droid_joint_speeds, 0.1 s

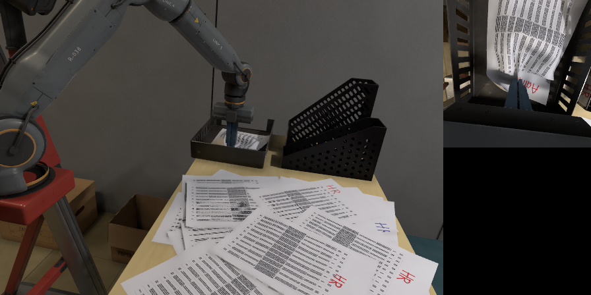R joints -51 36 93 0 51 144, 483 496 767, 0 0 -100, 100 -5 0, 2. Torso joints 474. Camera 621 -510 1225, -15 90 -40, 98 19 6

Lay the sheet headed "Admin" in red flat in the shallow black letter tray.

[0.00, -0.02, 0.03, 0.00, -0.03, -0.01, 0.88, 0.000]
